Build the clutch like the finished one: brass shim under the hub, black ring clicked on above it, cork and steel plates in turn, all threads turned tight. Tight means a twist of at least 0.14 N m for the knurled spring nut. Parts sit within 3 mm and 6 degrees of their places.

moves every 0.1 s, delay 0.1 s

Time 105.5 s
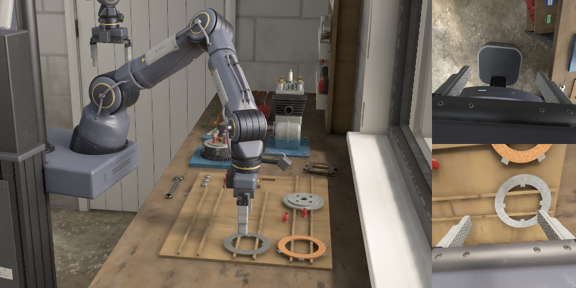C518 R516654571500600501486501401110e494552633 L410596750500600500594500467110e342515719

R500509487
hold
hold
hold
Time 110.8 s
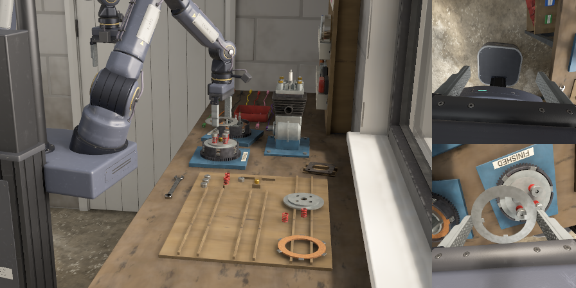C518 R502636733500600499464499407106e455525698 L410596750500600500594500467110e342515719

R501494556501502499500
R508494553
R516496551500502500500
R522501548
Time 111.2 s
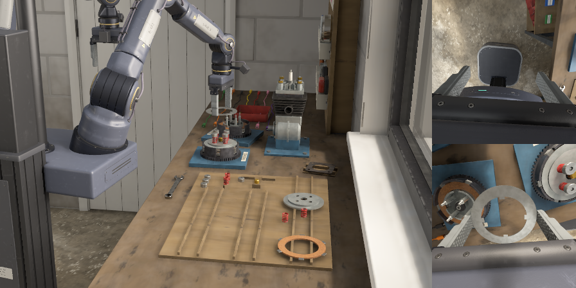C518 R503634757500600500461500408106e454534712 L410596750500600500594500467110e342515719

R523506545501502500500
R518512533
R510515518
R504510508
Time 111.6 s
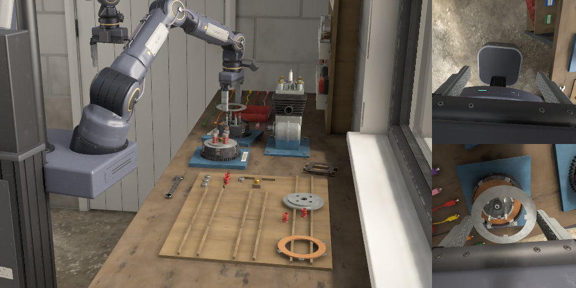C518 R512637775499600499459499409106e461549723 L410596750500600500594500467110e342515718

hold
hold
hold
hold
R499501499
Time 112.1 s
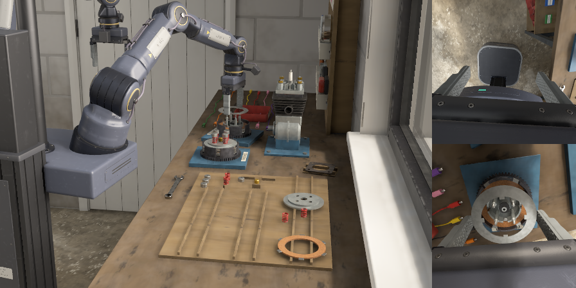C518 R513640777500600500459500409106e462553725 L410596750500600500594500467110e342515718

R499504499
R499510499
R499513499
R499516499
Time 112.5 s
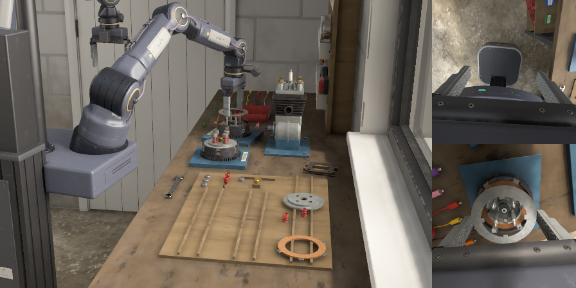C518 R513642777500600500459500409106e462554725 L410596750500600500594500467110e342515718

R500515499
R499513499
R499509500
R499505499
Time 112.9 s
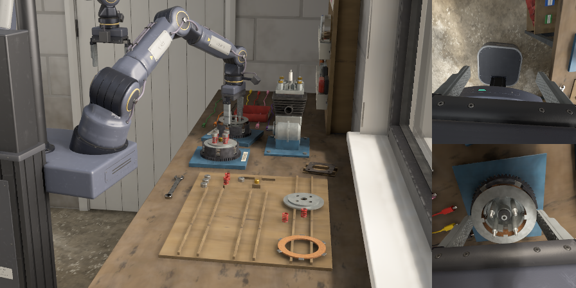C518 R513649777500600500459500409106e463557727 L410596750500600500594500467110e342515718

R499501499
hold
hold
R499498500500500500510
hold
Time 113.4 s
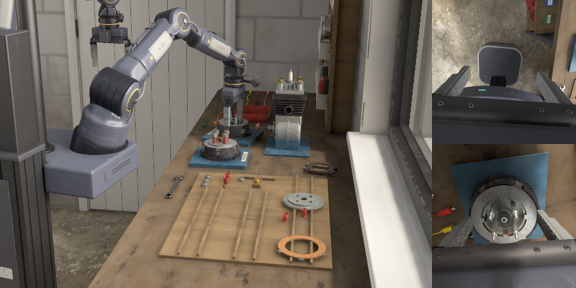C518 R513651777500600500459500409106e463557727 L410596750500600500594500467110e342515718

R499499499
hold
hold
hold
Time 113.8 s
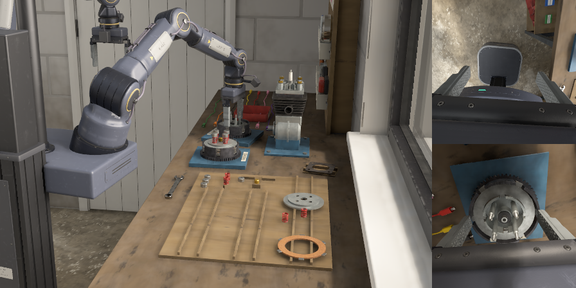C518 R513651777500600500459500409110e463558727 L410596750500600500594500467110e342515718

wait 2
R499492499
R499484499
R499476499
R498471497e493487495
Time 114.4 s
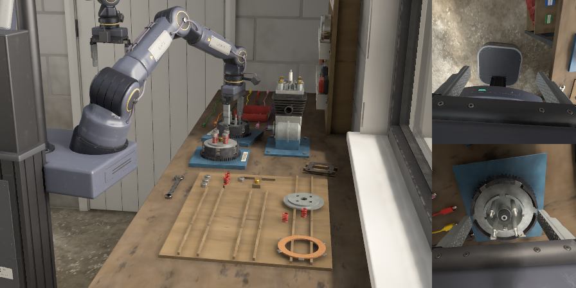C518 R513648777500600500459500409110e463556726 L410596750500600500594500467110e342515718

R492474480e487474489
R485483461500501500500e484463480
R481491450e485460474
R481496448500502500500e488465473
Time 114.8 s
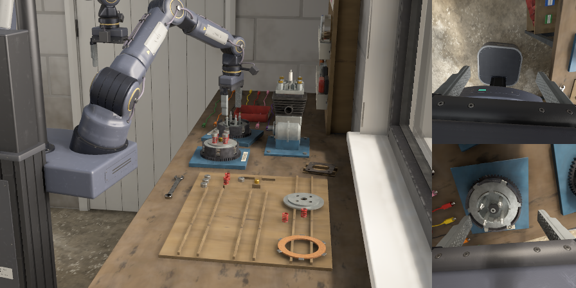C518 R510638769500600500458500409110e458545721 L410596750500600500594500467110e342515718

R483500447e491470472
R488501446499501500500e495475472
R495501445499502500500
R502501444
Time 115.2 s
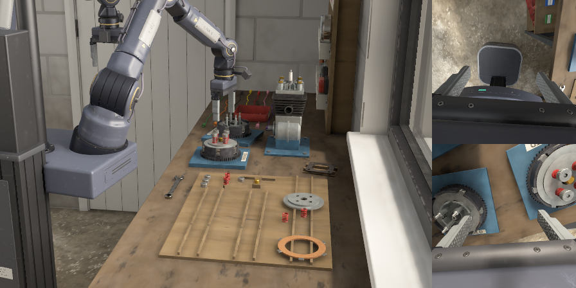C518 R504638747500600501457501410110e454531708 L410596750500600500594500467110e342515719

R506502444500502500500
R509502445
R511502446499502500500
R513501445499502500500
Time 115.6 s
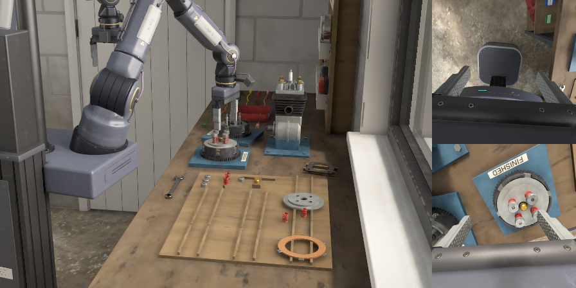C518 R506639724500600501454501411110e457525696 L410596750500600500594500467110e342515719

R512501446500502500500
R512501446500502500500
R513501446499502500500
R513502445499502500500
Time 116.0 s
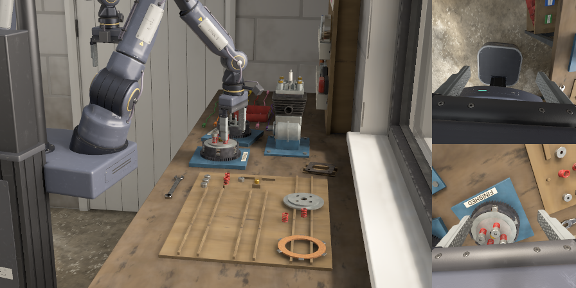C518 R512640701500600501452501412110e462522685 L410596750500600500594500467110e342515719

R512502447500502500500
R511501447
R512501446500502500500
R512501447
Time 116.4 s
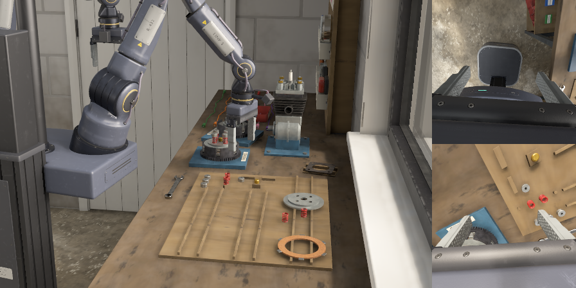C518 R518641678500600500450500414110e467522676 L410596750500600500594500467110e342515719

R512502446499502499500
R512501446499502499500
R512501447500502500500
R512502446500502500500
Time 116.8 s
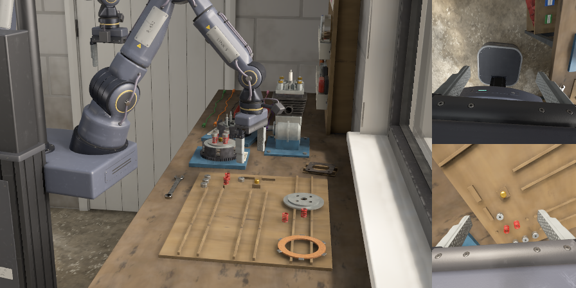C518 R523642655500600500447500415110e473525670 L410596750500600500594500467110e342515719

R512502447500502500500
R512501445
R512501446500502499500
R512502447
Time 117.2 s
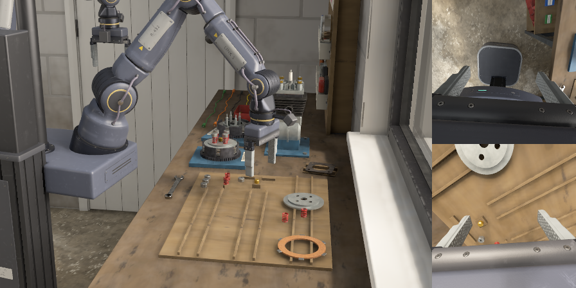C518 R529643632500600500445500417110e482531664 L410596750500600500594500467110e342515719

R512503447499502500500
R512503446499502500500
R512503446500502500500
R512504447500502499500
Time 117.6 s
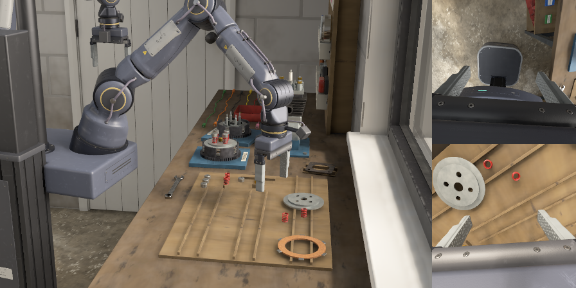C518 R535644610500600500443500418110e491540656 L410596750500600500594500467110e342515719

R512505446500502499500
R512506447
R512507447500502500500
R512509447
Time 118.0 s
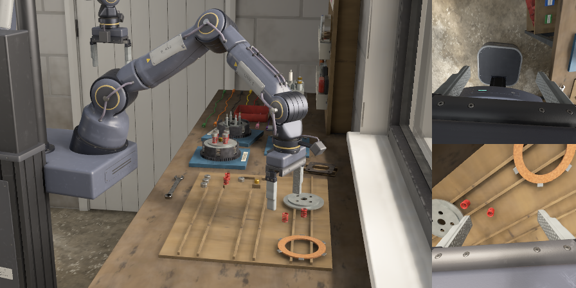C518 R541647587500600501441500419110e498553643 L410596750500600500594500467110e342515719

R511513450499501499500
R510516453499501499500
R508518466
R505517479500501499500
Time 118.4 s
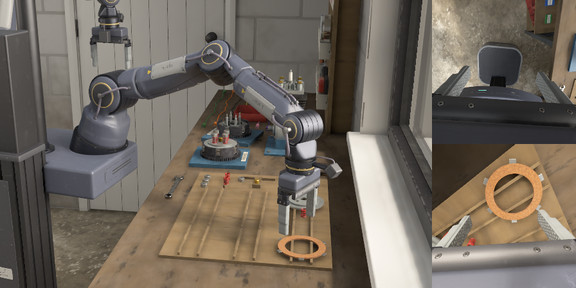C518 R546652566500600500439500421110e500571625 L410596750500600500594500467110e342515719

R503510492
hold
hold
hold
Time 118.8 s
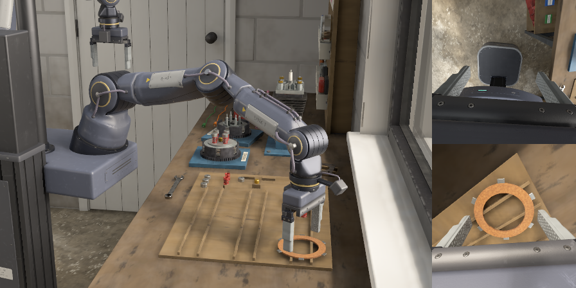C518 R547657560500600501438501421110e499579619 L410596750500600500594500467110e342515719

hold
R499504500
R499508500500501500500
R499510500
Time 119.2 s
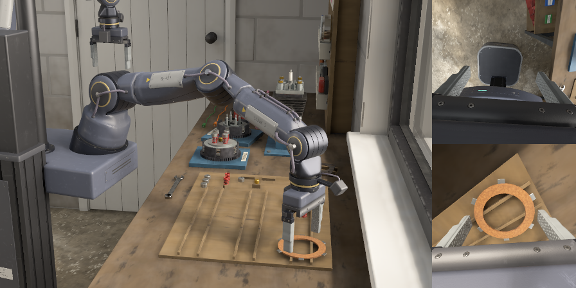C518 R547658560501600500438501421110e499580619 L410596750500600500594500467110e342515719

R499508500
R499504500
R499501500
hold
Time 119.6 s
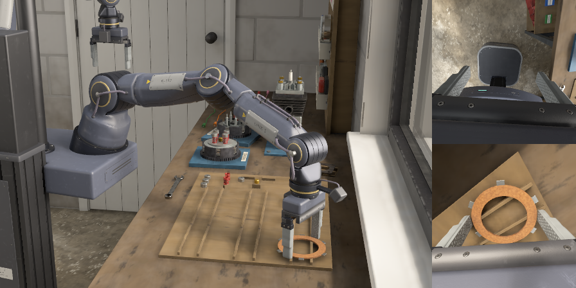C518 R547662560500600500438501422110e499582618 L410596750500600500594500467110e342515719

R499499500500500500489
hold
hold
hold
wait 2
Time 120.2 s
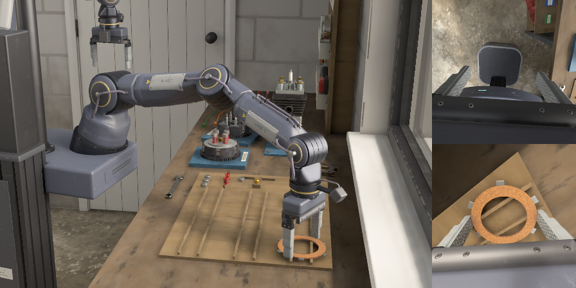C518 R548662560500600500438500422106e499582618 L410596750500600500594500467110e342515719

hold
R499499500500500500490
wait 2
R499493500
R498486503
R495477514500498500500
R492473529500497500500e507462533
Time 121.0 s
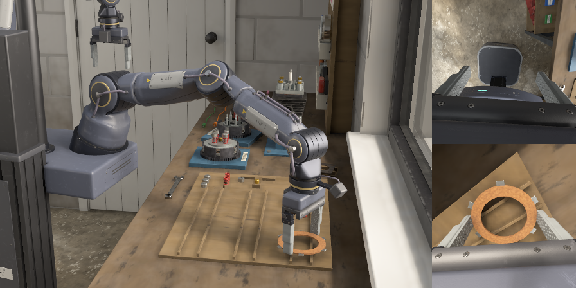C518 R547658561500600500438500422106e499580619 L410596750500600500594500467110e342515719

R490475541499496500500
R487481550500495500500
R485487553500495501500
R485490552500495501500
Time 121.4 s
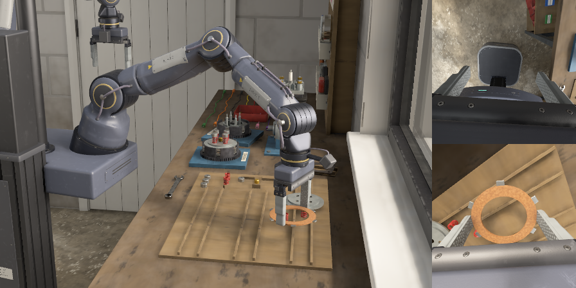C518 R543649579501600500443500418106e501561635 L410596750500600500594500467110e342515719

R486492553500495501500
R486492554501495500500
R486493553501495500500
R485494554500494500500
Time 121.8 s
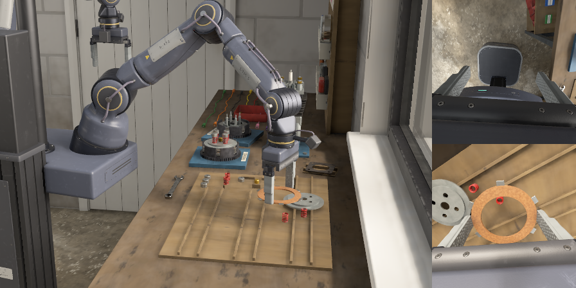C518 R537646601501600500449500414106e495546650 L410596750500600500594500467110e342515719

R486495552500494501500
R486495553500494501500
R486495554500494500500
R485496554501494500500
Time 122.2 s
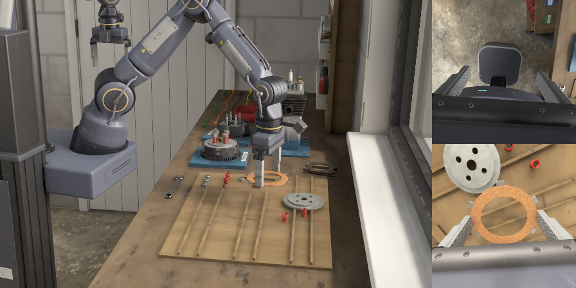C518 R531644625500600499457500410106e486535660 L410596750500600500594500467110e342515719

R486496552501494500500
R486496553500494500500
R486496553500494500500
R485496555501494500500
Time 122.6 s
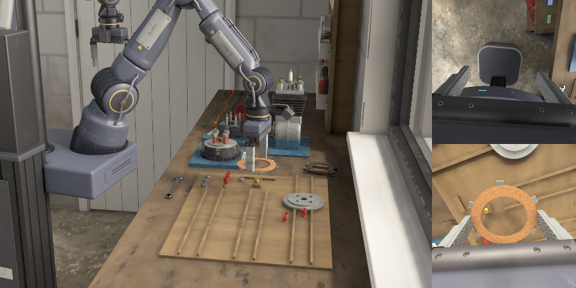C518 R526643648500600500466500406106e477527666 L410596750500600500594500467110e342515719

R486496552501494500500e486492514
R486496552500493501500e487494515
R486497553500493500500
R486496554500494500500
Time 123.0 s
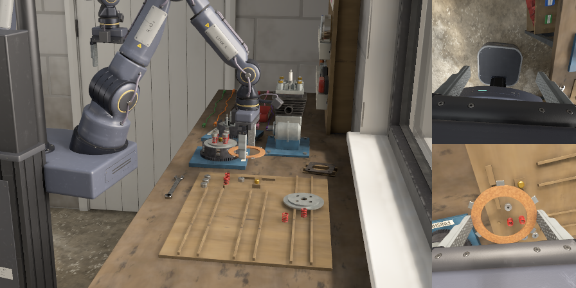C518 R520641670500600500475500403106e470523671 L410596750500600500594500467110e342515719

R485496553501494500500
R485496553501494500500
R485496554500494500500
R486496554500494500500
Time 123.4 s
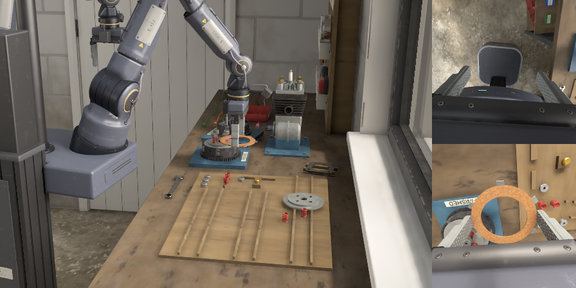C518 R514640693500600500483500401106e465522678 L410596750500600500594500467110e342515719

R486497554500493500500
R486496554501493500500
R486496552501494500500
R486496553501495500500
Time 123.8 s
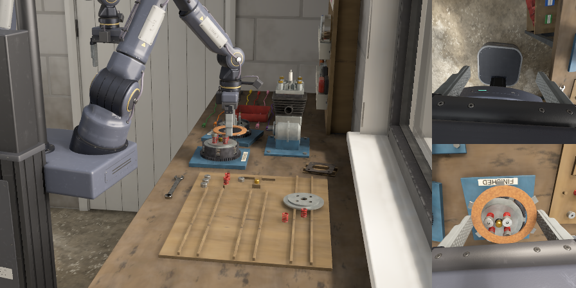C518 R508639716500600500493500400106e462523688 L410596750500600500594500467110e342515719

R488496553500495500500
R490496553500494500500
R494497554501494500500
R500497553501495500500
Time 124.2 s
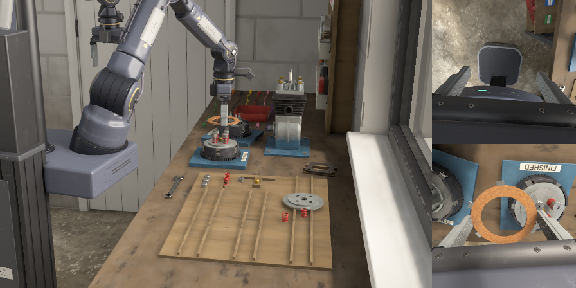C518 R504638739500600499501499400106e459527699 L410596750500600500594500467110e342515719

R508496553500495500500
R514497553500495500500
R517499550501495500500
R517501548501495500500
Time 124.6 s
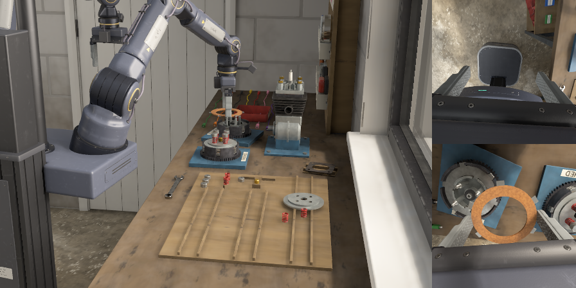C518 R508637763500600499509499400106e460537712 L410596750500600500594500467110e342515718

R513505537501497499500
R509508524501498499500
R504505512
hold
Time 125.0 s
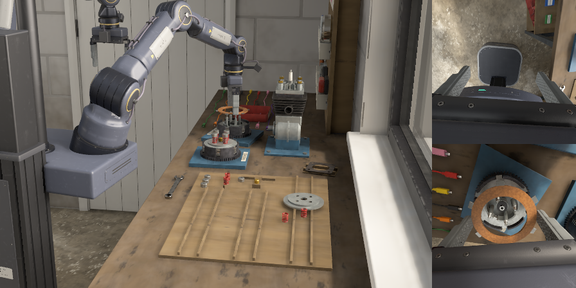C518 R513640777500600500513500401106e465551721 L410596750500600500594500467110e342515718

hold
R500498499
hold
hold
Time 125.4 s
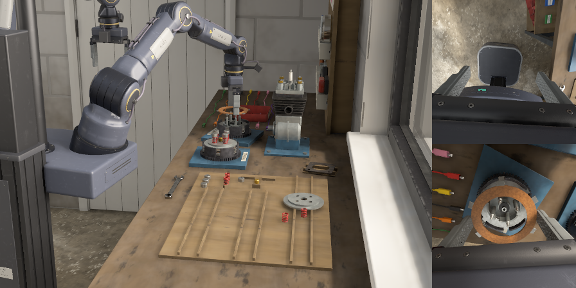C518 R513640777500600500513500401106e465552722 L410596750500600500594500467110e342515718

R499501499
R499504499
R499510499
R499514500
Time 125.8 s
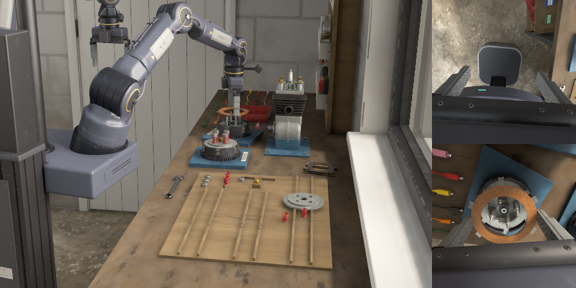C518 R514641777500600500513500401106e465552722 L410596750500600500594500467110e342515718

R499516500
R498515499
R499513499
R499510499
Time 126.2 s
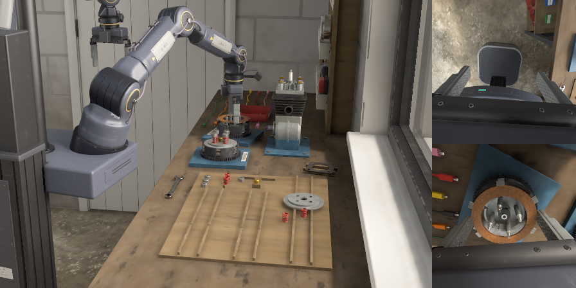C518 R513648777500600500513500401106e466555724 L410596750500600500594500467110e342515718

hold
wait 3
R499499499500500500510
hold
hold
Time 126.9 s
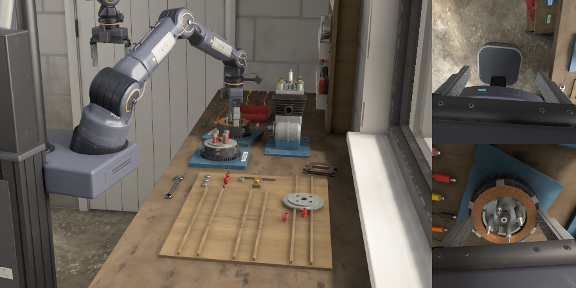C518 R513651777500600500513500401106e467556724 L410596750500600500594500467110e342515718

R499499500
hold
hold
hold
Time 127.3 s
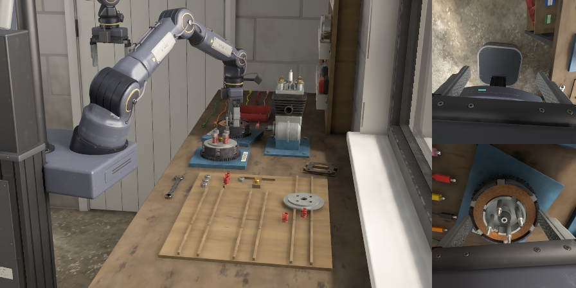C518 R513651777500600500513500401110e467557724 L410596750500600500594500467110e342515718

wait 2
R499492499
R499485499
R499476499e494491498
R498471496500501500460
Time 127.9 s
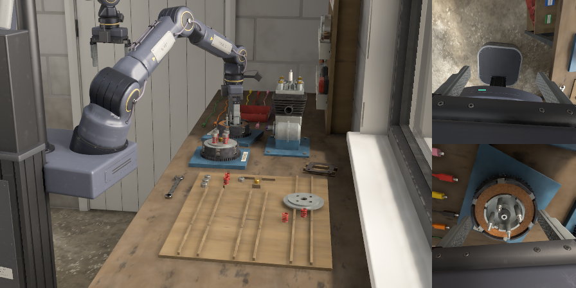C518 R513647777500600500513500401110e466555724 L410596750500600500594500467110e342515718

R491473481500502500460
R484481462500504500460
R479488451500505500460
R479495448500506500460
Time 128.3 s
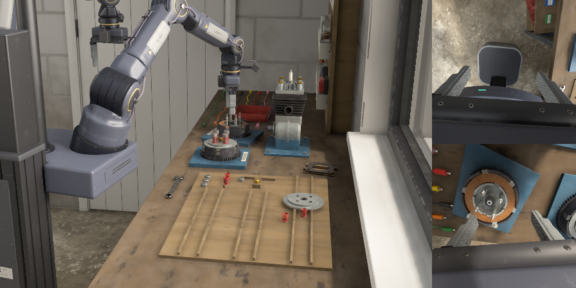C518 R509637767500600501509501400082e462544718 L410596750500600500594500467110e342515718

R483499448499506500460
R489500447499506500460
R497500445499507500470
R504499445500507500500
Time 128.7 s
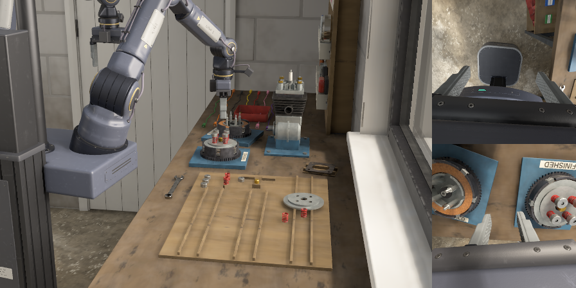C518 R504637745500600500500500400035e458530705 L410596750500600500594500467110e342515719

R510500444500507500500
R512500446500507500500
R513500447499507500500
R514500447499507500500
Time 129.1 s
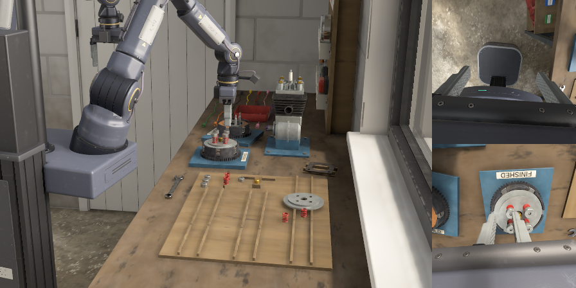C518 R508637721500600501489501401026e460524692 L410596750500600500594500467110e342515719

R514501447500507500500
R514502446500507500500
R514503446500507500500
R514504448499507500500
